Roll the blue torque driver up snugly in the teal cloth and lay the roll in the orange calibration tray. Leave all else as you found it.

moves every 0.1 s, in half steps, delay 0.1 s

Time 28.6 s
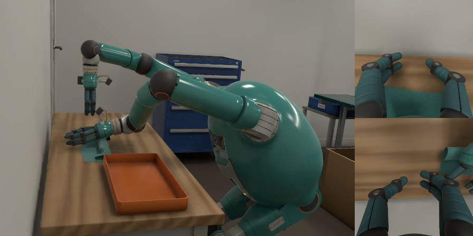C513 R418582620500600500525500403025t500478645i512521647m488520647e462540678 L410597577406521475474500597050t500534646i512467647m488467647e491541538

L560474515499500504500e510472501
L580482520499500504500e510472509
L586490522499500504500e506480515
L577494521e502488513
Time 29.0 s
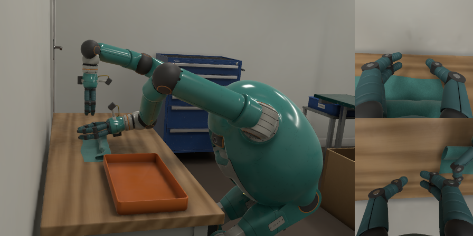C513 R418583620500600500525500403025t500478645i512521647m488520647e462540678 L424592581405518475475500597050t500534646i512467647m488467647e494535539

L556500514499500502500e499494515
L535504509
L515506505
hold
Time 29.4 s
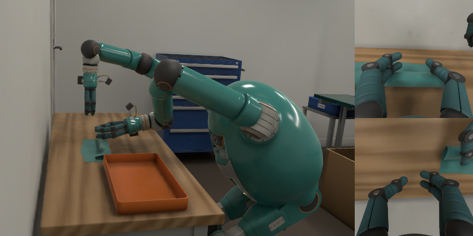C513 R418582620500600500525500403025t500478645i512521647m488520647e462540678 L435592584405517475475500597050t500534646i512467647m488467647e493535541

hold
hold
hold
L494506498501500498500
L490512497503500497500
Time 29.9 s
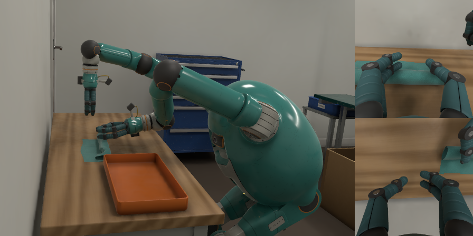C513 R418582620500600500525500403025t500478645i512521647m488520647e462540678 L435592584405517475475500597050t500534646i512467647m488467647e493535542

L492518498
L496520499501500498500
L494520498
L487518496
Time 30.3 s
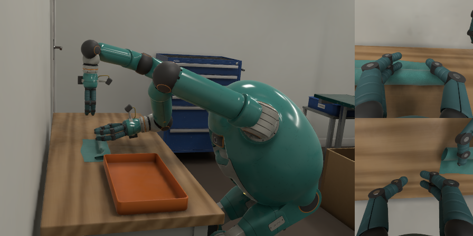C513 R418582620500600500525500403025t500478645i512521647m488520647e462540678 L433594583405518475474501597050t500534646i512467647m488467647e493536541

L471514493
L459514489
L450514486
L446512485
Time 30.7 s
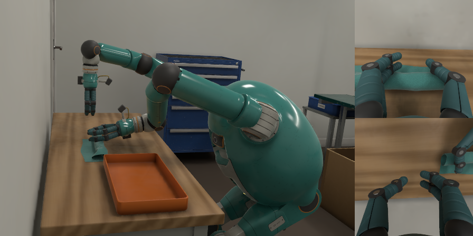C513 R418582620500600500525500403025t500478645i512521647m488520647e462540678 L427595582405519475475501597050t500534646i512467647m488467647e493537540

L446510485
L446510486
L444512486
L444512486
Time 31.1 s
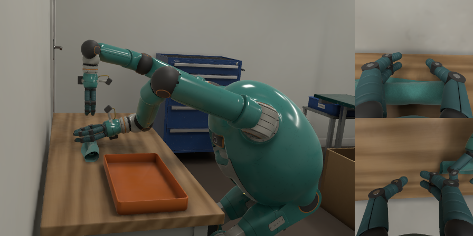C513 R418582620500600500525500403025t500478645i512521647m488520647e462540678 L413596578405520475474501597050t500534646i512467647m488467647e492540538

L444512486
L446512486
L449512488
L455510490
